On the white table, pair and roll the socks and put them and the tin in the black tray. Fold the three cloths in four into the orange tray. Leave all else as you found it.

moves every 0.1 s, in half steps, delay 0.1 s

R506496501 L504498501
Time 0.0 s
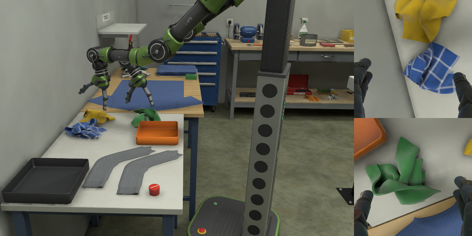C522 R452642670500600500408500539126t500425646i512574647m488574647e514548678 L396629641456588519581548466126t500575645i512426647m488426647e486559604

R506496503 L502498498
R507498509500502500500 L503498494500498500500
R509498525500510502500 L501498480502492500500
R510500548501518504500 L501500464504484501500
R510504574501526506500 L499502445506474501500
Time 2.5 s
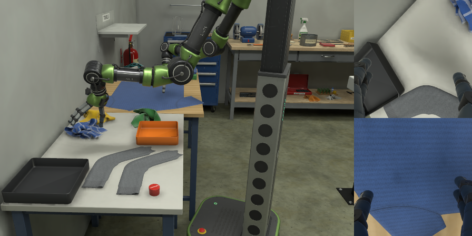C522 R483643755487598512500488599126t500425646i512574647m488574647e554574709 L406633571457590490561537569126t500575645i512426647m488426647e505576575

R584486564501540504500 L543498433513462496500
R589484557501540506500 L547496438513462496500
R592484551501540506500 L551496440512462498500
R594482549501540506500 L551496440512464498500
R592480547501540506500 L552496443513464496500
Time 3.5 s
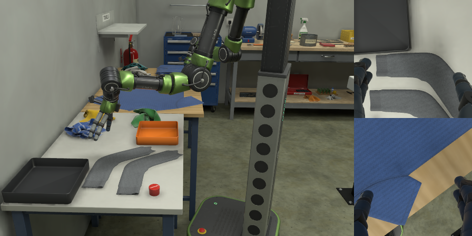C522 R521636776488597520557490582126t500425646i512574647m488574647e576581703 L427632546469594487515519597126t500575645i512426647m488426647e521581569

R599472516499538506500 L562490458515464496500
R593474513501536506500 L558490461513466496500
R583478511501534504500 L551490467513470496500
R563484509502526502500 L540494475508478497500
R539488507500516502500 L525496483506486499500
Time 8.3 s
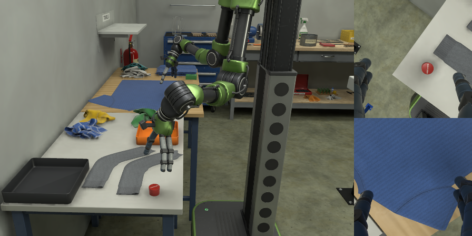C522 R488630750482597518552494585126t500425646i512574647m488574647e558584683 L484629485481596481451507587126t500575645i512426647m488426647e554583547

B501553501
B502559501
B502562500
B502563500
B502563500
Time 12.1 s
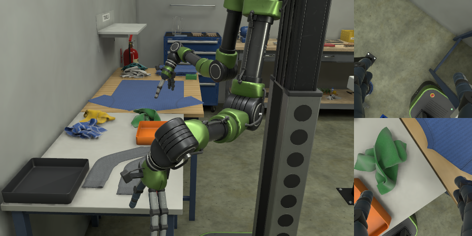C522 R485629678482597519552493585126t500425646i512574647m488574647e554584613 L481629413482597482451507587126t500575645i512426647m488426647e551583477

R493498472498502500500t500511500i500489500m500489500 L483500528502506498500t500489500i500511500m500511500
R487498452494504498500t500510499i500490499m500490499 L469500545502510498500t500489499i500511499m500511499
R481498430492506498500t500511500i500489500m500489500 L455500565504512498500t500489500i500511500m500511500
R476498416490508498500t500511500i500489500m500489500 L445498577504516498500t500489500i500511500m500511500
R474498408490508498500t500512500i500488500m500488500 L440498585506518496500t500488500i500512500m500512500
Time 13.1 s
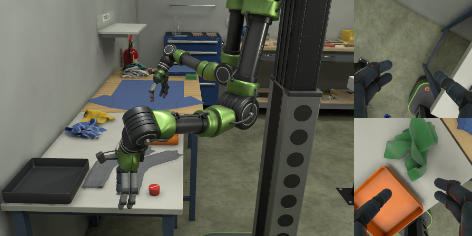C522 R476629649487599511559499581062t500460646i512539647m488539647e561585604 L461630440484598490468504595060t500539646i512462647m488462647e544583480

R474498406488508498500t500512498i500491499m500491499 L438498589506518496500t500488498i500510499m500510499
R474498406488508498500t500502500i500499500m500499500 L438498591506518496500t500497500i500502500m500502500
R474500404490508498500t500512497i500491498m500491498 L440500591506518496500t500488497i500510498m500510498
R474502404492508498500t500500501i500498500m500498500 L444502593506516496500t500501500i500500501m500500501
R476506404492508496500t500507499i500494499m500494499 L450506595504514496500i500499500m500499500
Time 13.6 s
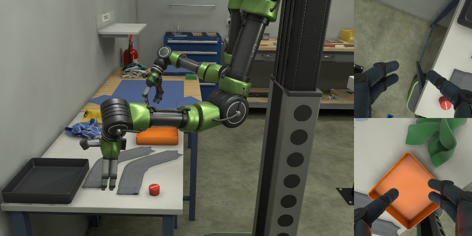C522 R470629631489599505563503577046t500469645i512532646m488532646e563585602 L448630458486599495480502598042t500530645i512470646m488470646e538581480

R480510404494508496500t500497501i500501501m500501501 L456510599504512494500t500505502i500497501m500497501
R482514404496508496500 L460512601502512494500
R484518404498508496500t500496501 L464514603502510494500
R484518404498508496500 L466514603502510494500
R484518404496508496500i500501500m500501500 L466514605502510492500
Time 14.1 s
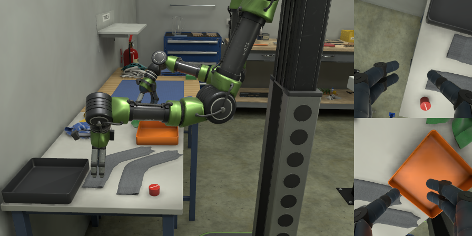C522 R465631610493600502568503573043t500470645i512530647m488530647e565585601 L438632479490600498489501599045t500532646i512469647m488469647e529579483

R484518404496508496500 L466514605502510492500
R482518404496508496500 L466514605502510492500
R482518404498508496500 L466516603502510494500
R484518406498508496500 L466514601502510494500
R486516414498506496500 L470514591502508494500
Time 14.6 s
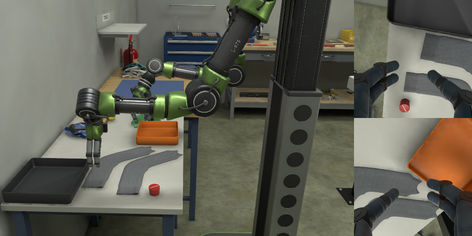C522 R461636588497600501573501568045t500469646i512530647m488530647e562585602 L430636503497600499497501600045t500532646i512469647m488469647e517574490

R489514426498506496500 L476510578502508494500
R491508448 L483506554
R497504470 L491502534
R500500486
R502498494498500500500
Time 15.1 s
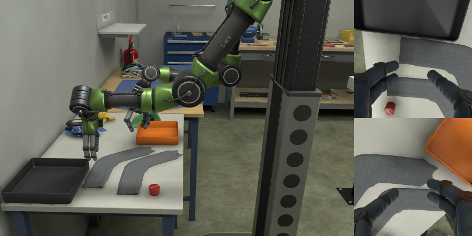C522 R459638575500600501575500566045t500469646i512530647m488530647e558585601 L425638516500600500501500600045t500532646i512469647m488469647e510570494

R502498498
hold
hold
R502504500 L502504500
R502516500e496516500 L502516500e494514500
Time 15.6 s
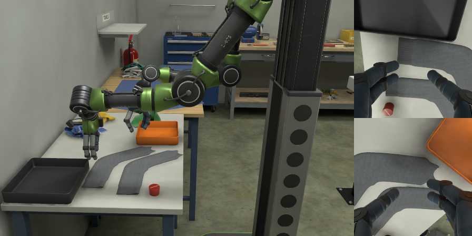C522 R459638575500600500575500566045t500469646i512530647m488530647e558585601 L425638516500600500501500600045t500532646i512469647m488469647e510570494

R502534500e496534500 L502534500e494530500
R502552500e496548500 L502552500e494544500
R502558500e496552500 L502558500e494548500
R502558500e496552500 L502558500e494548500
R502554500e498552500 L502552500e496548500
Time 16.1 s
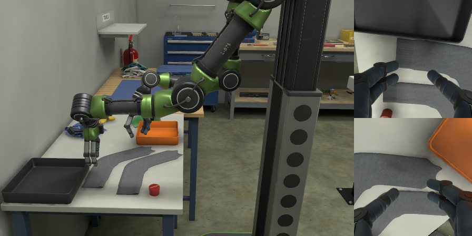C522 R459646575500600500575500566045t500469646i512530647m488530647e558591601 L425646516500600500501500600045t500532646i512469647m488469647e510576494

R502546502e496552500 L502546500e496550500
R502532502e496548500 L502532500e498548500
hold
hold
hold
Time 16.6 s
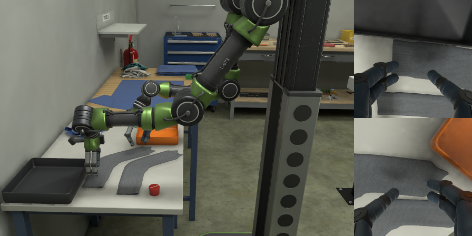C522 R459655575500600500575500566045t500469646i512530647m488530647e558602601 L425655516500600500501500600045t500532646i512469647m488469647e510587494

hold
R502508498 L502506502
R502518498 L502516502
R502532498 L502532504500502500500
R500542498 L500542504
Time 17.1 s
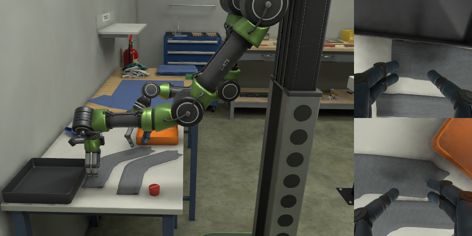C522 R459658575500600500575500566045t500469646i512530647m488530647e558602601 L425658517500600500501500600045t500532646i512469647m488469647e510586494

R500540498 L502540504
R502532498 L500530504
R502518500
L502506502
L504500500498500500500
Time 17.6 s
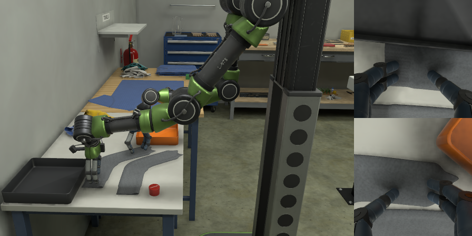C522 R459664574500600500575500566045t500469646i512530647m488530647e557602601 L424664517500600500502500600045t500532646i512469647m488469647e507585495

R502500500
hold
hold
R502500500 L502500500
R502502500 L502502500
R502504500 L502506500
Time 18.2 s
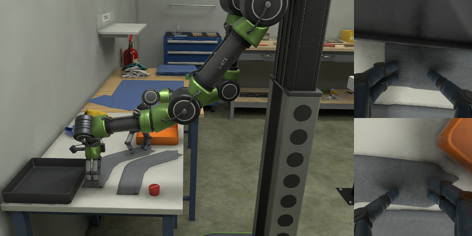C522 R459664574500600500575500566045t500469646i512530647m488530647e557602601 L425664517500600499502501600045t500532646i512469647m488469647e508585495

R502506500 L502506500
R502506500 L502508500
R502506500 L500506500
R502506500 L502506500
R502508500 L502506500
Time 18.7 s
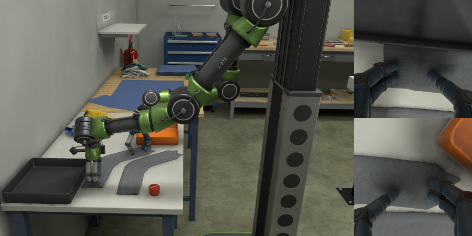C522 R459666574500600500575500566045t500469646i512530647m488530647e557602601 L424666517500600500502500600045t500532646i512469647m488469647e507584495

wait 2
L502506500500500500500t500499500
Rt500499500
R502506500
hold
Lt500500499
hold
Li500501500m500501500
hold
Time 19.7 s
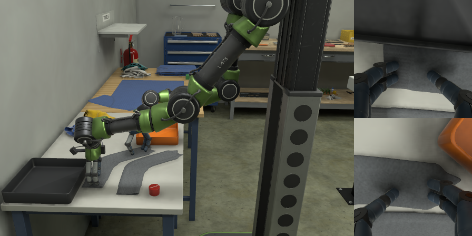C522 R459666574500600500575500566045t500469645i512531646m488531646e557602601 L424666517500600499502501600045t500532645i512469647m488469647e506584495

hold
Rt500502500i500498500m500498500 Lt500499501i500503500m500503500
Rt500505500i500495500m500495500 Lt500496501i500505500m500505500
hold
Rt500505500i500495500 Lt500495500i500505500m500505500
Rt500505500i500496500m500496500 Lt500495500i500504500m500505500
Rt500505500i500496500m500496500 L504504498t500495500i500504500
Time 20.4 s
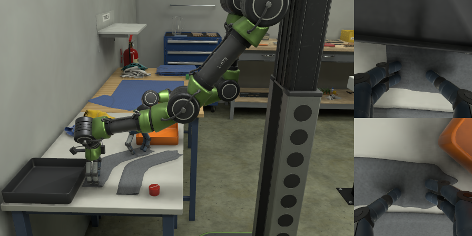C522 R459666574500600500575500566037t500473645i512527646m488527646e557602601 L424666518500600500502500600038t500529645i512474646m488474646e506584495

Rt500505500i500496500m500496500 Lt500495500i500504500m500504500
Rt500505500i500496500m500496500 Lt500495500i500504500m500504500
Rt500505500i500496500m500496500 Lt500495500i500504500m500504500
Rt500505500i500496500m500496500 L504506500t500495500i500504500m500504500
R504504502502500498500t500505500i500496501m500496501 Lt500495500i500504500m500504500
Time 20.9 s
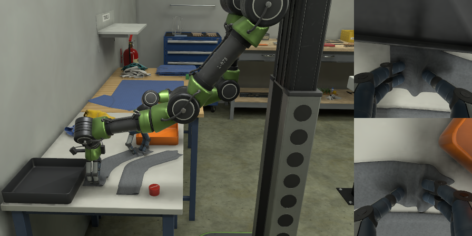C522 R458666574499600500575501566025t500479645i512521646m488521646e557602601 L424666518500600500502500600025t500522645i512480646m488480646e507584495

R504506502t500505500i500496501m500496501 Lt500495500i500504500m500504500
Rt500505500i500496500m500496500 Lt500495500i500504500
Rt500505500i500495500m500495500 Lt500495500m500504500
Rt500506500i500495500m500495500 Lt500495500i500504501
Rt500506500i500495500m500495500 Lt500501500m500504501
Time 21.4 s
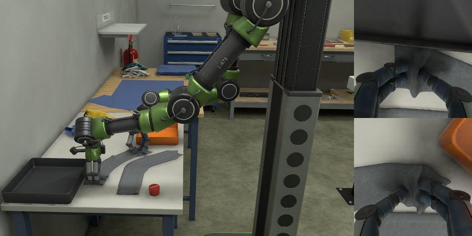C522 R458666574500600500575500566015t500484646i512516646m488516646e557602601 L424666518500600500502500600015t500517645i512485646m488485646e507584495

Rt500500499i500495500m500495500 L502504498i500504500
Ri500495500m500495500 Li500505500m500504500
R506506502i500495500m500495500 Li500505500m500505500
Rt500499500i500495500m500495500 Li500504500m500505500
R504506500t500499500i500495500m500496500 L504506498i500505500m500504500
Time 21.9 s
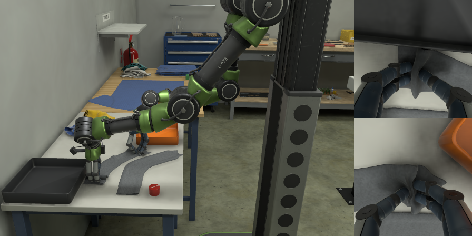C522 R459666574500600500575500566007t500485645i512509646m488509646e557602601 L424666518500600500502500600010t500518645i512491646m488490646e506584495

Ri500495500m500496500 Li500504500m500504500
Ri500495500m500496500 Li500504500m500504500
Rt500499500i500495500m500496500 Li500504500m500504500
R504508502i500499500m500498500 Li500504500m500504500
Rt500509497i500494497m500495497 Lt500497499i500501499m500501499
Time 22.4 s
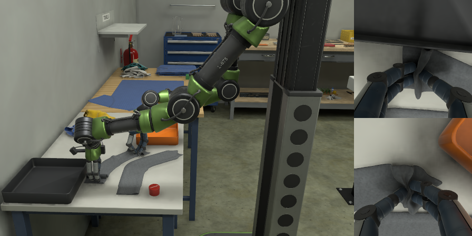C522 R459666574500600500575500566003t500482645i512502647m488503646e557602601 L424666517500600500502500600004t500518645i512497646m488497646e507584495

R504506502t500520492i500487493m500488493 Lt500486495i500508496m500508496
Rt500528486i500481489m500482489 Lt500477489i500515491m500515491
R504506502 L502504500t500475487i500518490m500518490
Lt500477488
Rt500525487 L502504498i500516491m500516491
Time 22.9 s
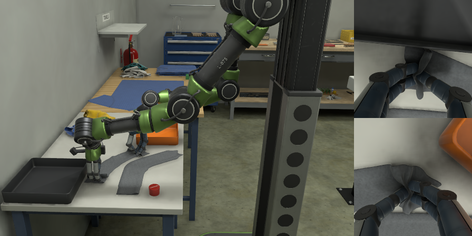C522 R459666574500600500575500566000t500485644i512501646m488502645e557602601 L425666518500600500502500600000t500513643i512501644m488500644e506584495

R504508502
hold
L502506498
R504506502
hold
hold
R504508502
hold
hold
L502504498
R504506502
L502506498
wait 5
L502504500
R504502500 L502500502
R500490498 L502488506
R498478494 L502476510
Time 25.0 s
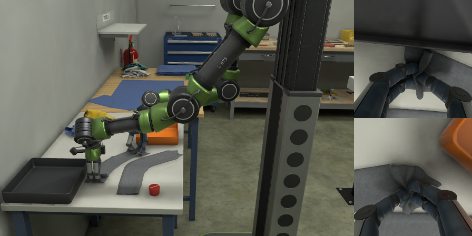C522 R458666574500600500575500566000t500485644i512501646m488502645e557602601 L425666518500600500502500600000t500513643i512501644m488500644e507584495

R494464492 L504460512
R496454490500502500500 L508450514
R502450490 L514446510
R510450488 L520446506500498500500t500478489
R518452488 L526450499
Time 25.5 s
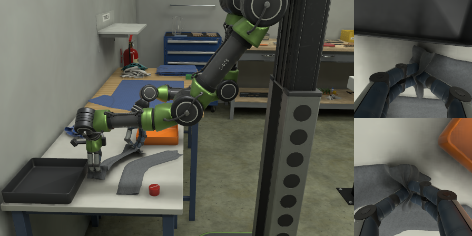C522 R458658572500600500576500565000t500485644i512501646m488502645e556602601 L426657520500600500502500600000t500513643i512501644m488500644e510587496

R524454488 L532452497
R530458489 L536458495
R536464491 L542466493500502500500
R544474493500502500500 L550478493
R550484495 L554486495500504500500
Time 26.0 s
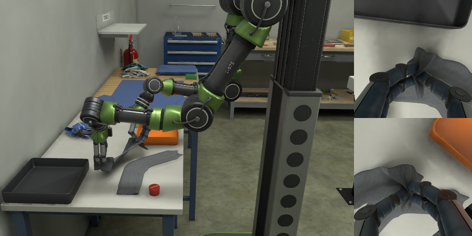C522 R463649570500600500576500565000t500485644i512501646m488502645e560602601 L433649519500600500502500600000t500513643i512501644m488500644e518591495

R554490497500504500500 L558492495
R554492499 L558494495500504500500
R550494499500504500500 L554496495
R544496497 L546496497
R532498499 L532496497500502498500
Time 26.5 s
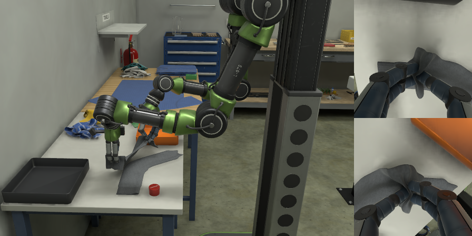C522 R475647569500600500578500563000t500485644i512501646m488502645e571601604 L445647518499600500504500600000t500513643i512501644m488500644e531597494

R518498500 L520498500
R508498500
hold
hold
L502498500
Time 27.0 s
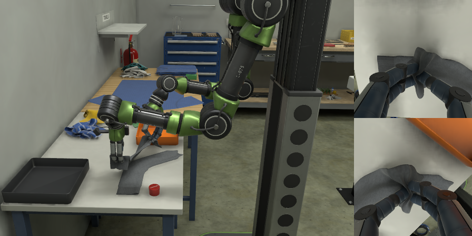C522 R477647569500600500578500563000t500485644i512501646m488502645e573601605 L447647518500600500505500600000t500513643i512501644m488500644e532597494

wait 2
R504500500 L502500498
R504502500 L504502498
R510506496 L508506494
R514512494 L514510492500498502500
R522518492 L518516486
R526522489498498500500 L522520484500496502500
